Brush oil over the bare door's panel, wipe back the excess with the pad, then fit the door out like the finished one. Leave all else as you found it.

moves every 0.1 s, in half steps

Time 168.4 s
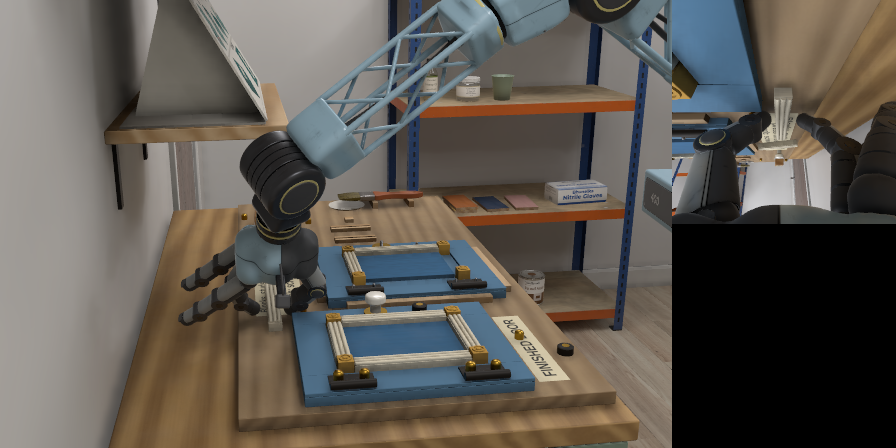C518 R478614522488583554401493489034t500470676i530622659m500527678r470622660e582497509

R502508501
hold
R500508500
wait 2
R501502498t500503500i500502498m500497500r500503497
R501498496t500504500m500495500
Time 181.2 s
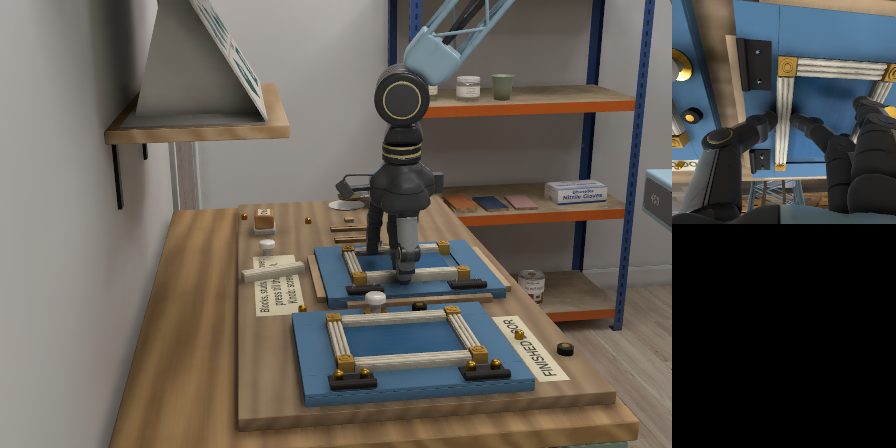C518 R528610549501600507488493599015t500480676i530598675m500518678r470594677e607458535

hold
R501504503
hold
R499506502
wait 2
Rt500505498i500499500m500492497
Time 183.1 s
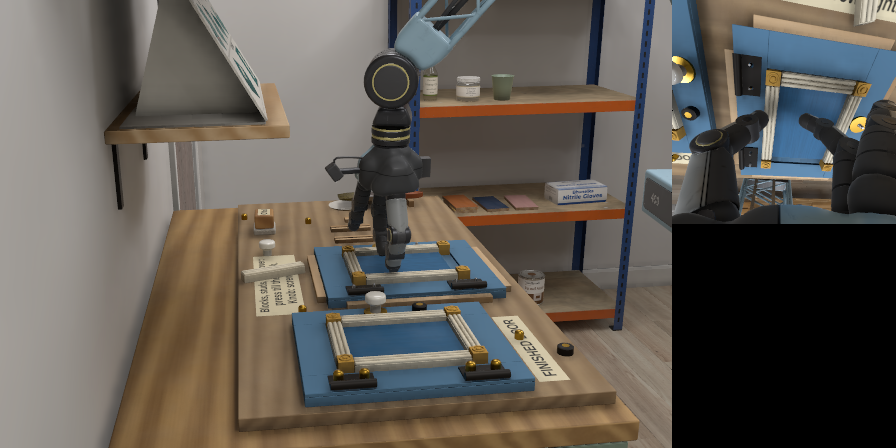C518 R521604555497600504479496598042t500466676i530618663m500531678r470619661e607456540

R432474558488472510500i500509492r500507495e475500557
R428480563487472512500i500505496
R426486562489472513500i500505496r500501499
R427490560488472515500
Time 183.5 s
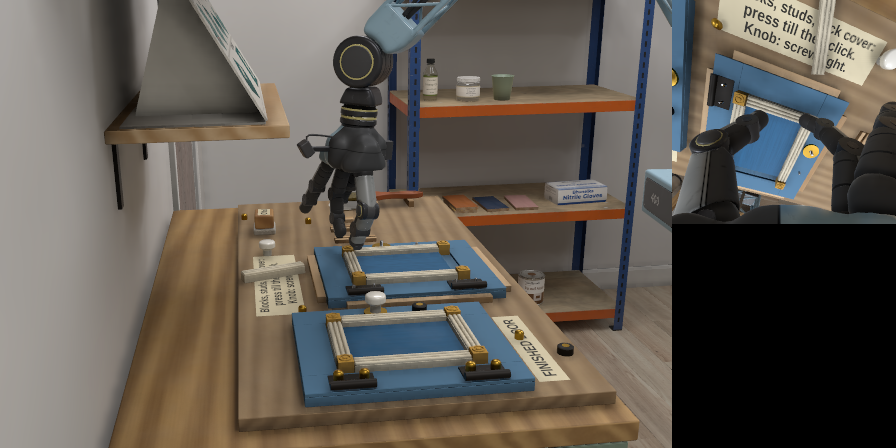C518 R505600568489599494459501591042t500466676i530623658m500531678r470624658e601457553

R427494560488472515500
R425498564489472517500i500502498
R425502566489472519500
R423508565491470520500
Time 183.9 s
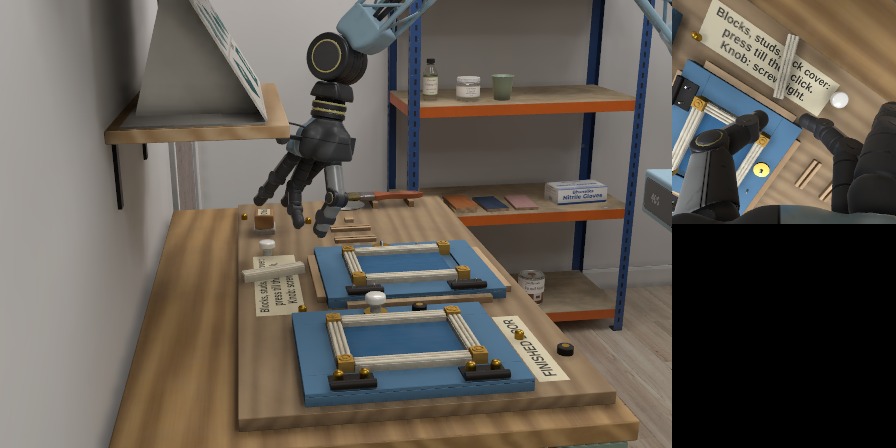C518 R489600582480596483439502580042t500466676i530623659m500531678r470624657e592462570

R423514565491470520500
R423520563491470520500
R435522555493476519500
R452520542494482515500
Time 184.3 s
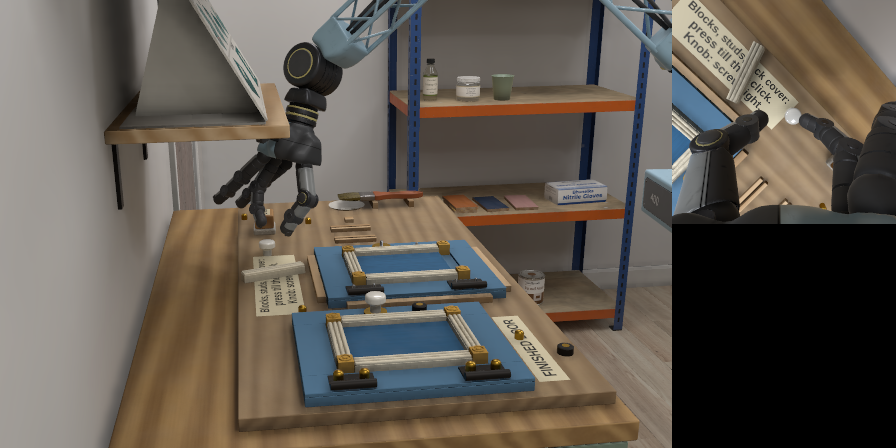C518 R473604594473592473424497565042t500466676i530623659m500531678r470624657e583471588

R471516521497490509500
R486510508498496506500
R497506501
hold
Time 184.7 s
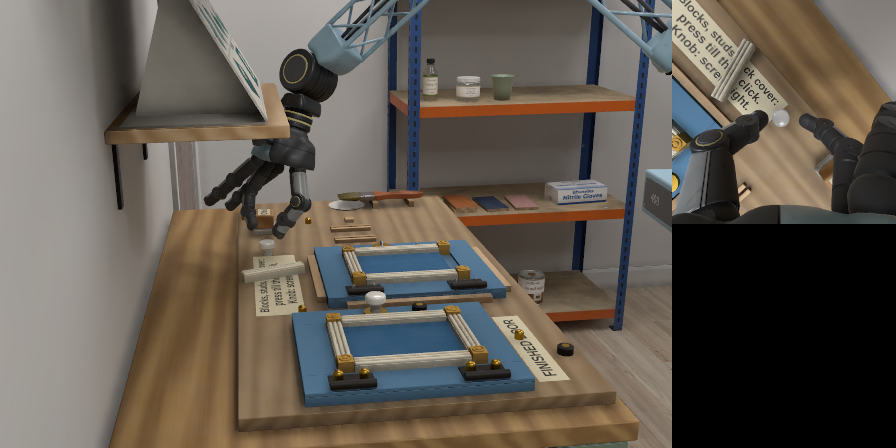C518 R471606597471591471422495563042t500466676i530623659m500531678r470624657e581474593

R501500498500500500500
hold
hold
R500504500
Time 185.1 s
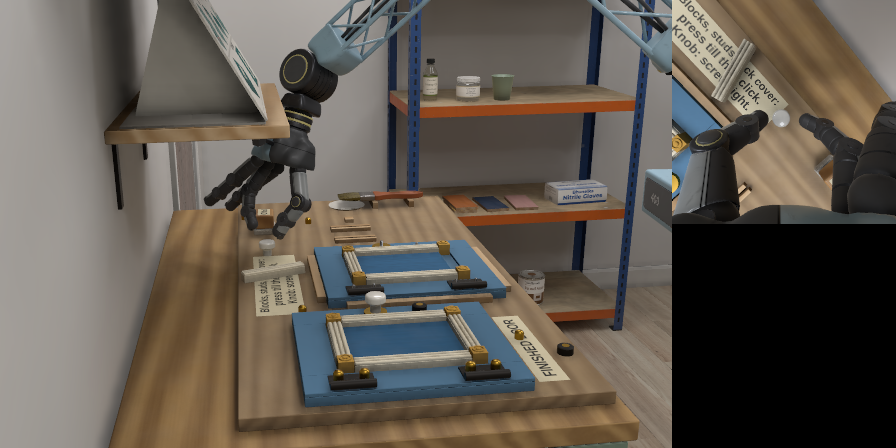C518 R471606596471591471422495562042t500466676i530623659m500531678r470624657e581474593

R501508498
R501516498
R501522498
R500526500
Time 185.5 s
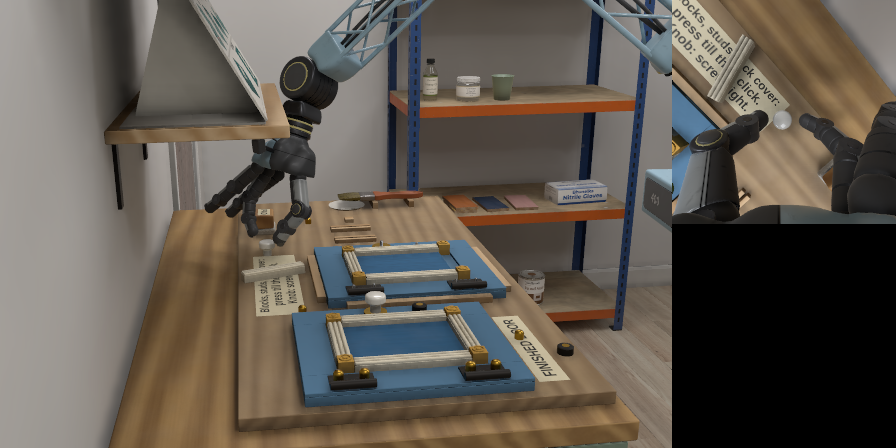C518 R471610596471591471422495562042t500466676i530623659m500531678r470624657e580476593

R500524500
R502518501
R502510501
hold
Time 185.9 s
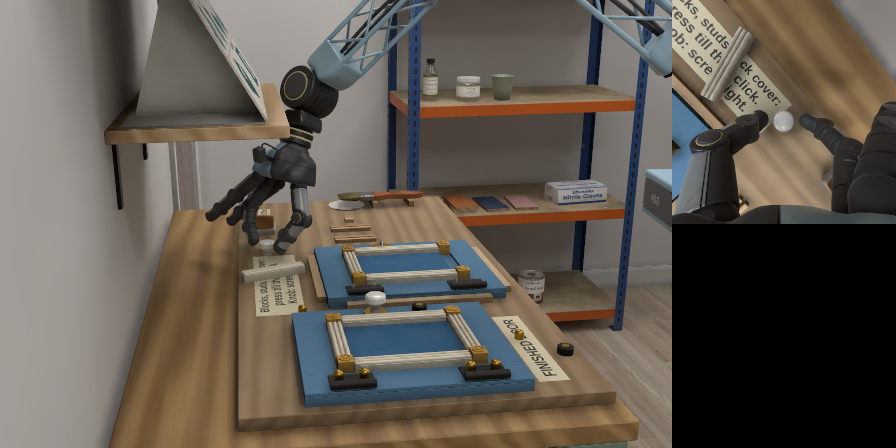C518 R471613596471591471422495562042t500466676i530623659m500531678r470624657e579478594

R499500502
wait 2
Rt500501500i500502498
R500500500t500504500m500497500
R500502500t500505500m500496500
Rt500505500m500496500
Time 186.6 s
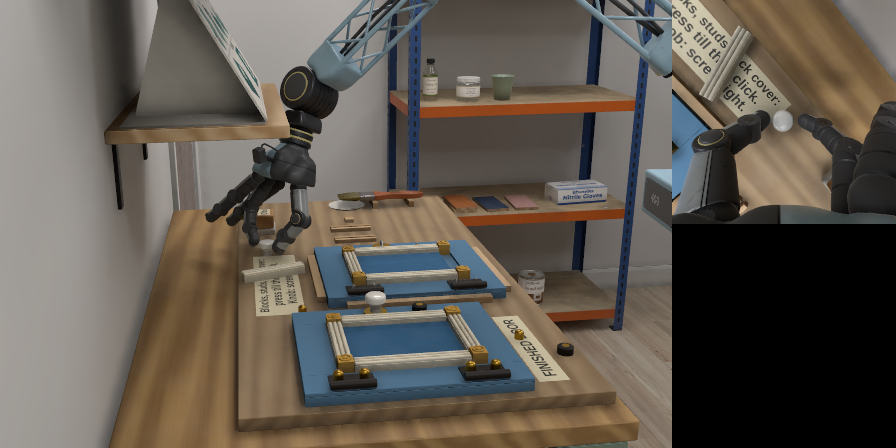C518 R471613596471591471422495562036t500470676i530622660m500529678r470624657e578478594

Rt500505500m500496500
Rt500505500m500496500
Rt500505500m500496500
Rt500505500m500496500
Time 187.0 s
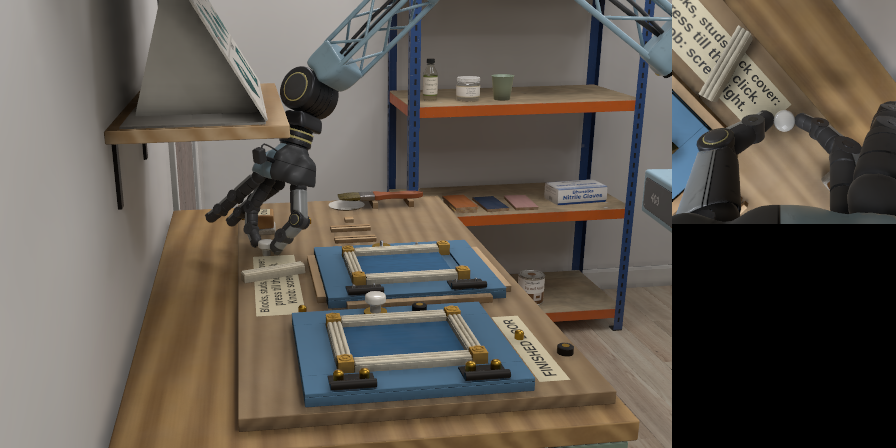C518 R471613596471591471422495562027t500475676i530622660m500525678r470624657e578478594

Rt500502500m500496500
Rt500502499i500502498m500496499r500499501
Rt500505498i500499501m500491497r500495504
Rt500508497i500495504m500487495r500493506
Ri500492506m500488496r500492506
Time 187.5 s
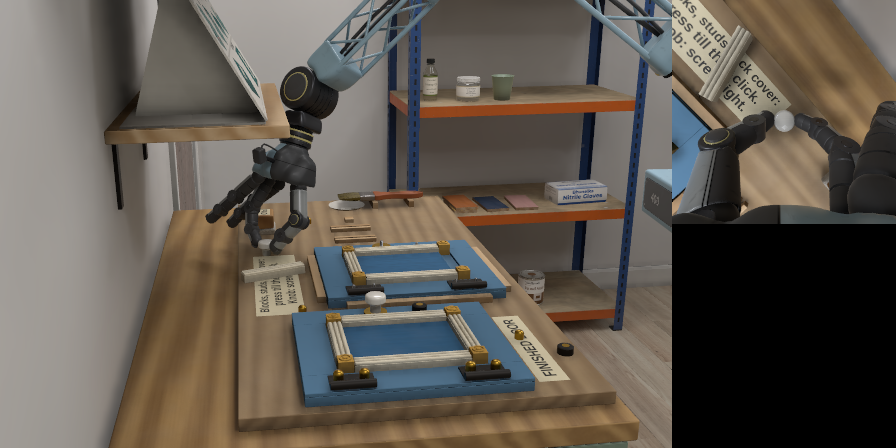C518 R471613596471591471422495562024t500476676i530620661m500523677r470620660e578478594

R500496500t500509497i500491507m500488496r500492506
R502492501500498500500i500492506r500492506
R511484500500492500500i500492505r500492505
R524476498500482500500i500496503r500492505
